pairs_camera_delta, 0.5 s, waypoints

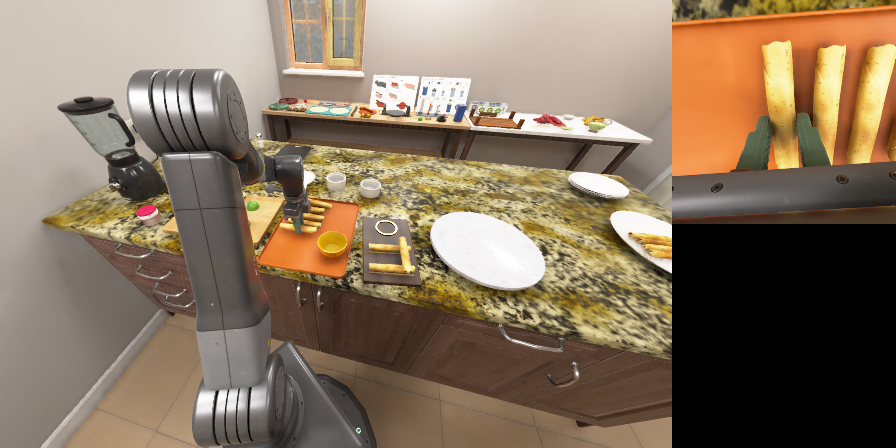R -129 9 794, 0 74 67, 18 -66 73, 24. Base. Head -42 42. Camera 643, 0 -74 -67

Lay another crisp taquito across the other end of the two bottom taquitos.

position x=+52 y=-32 z=-66 rotation rx=+0.0 ry=+12.3 rz=+11.1 grip=-1 | base forward=+0 left=+0 turn_left=+0.0
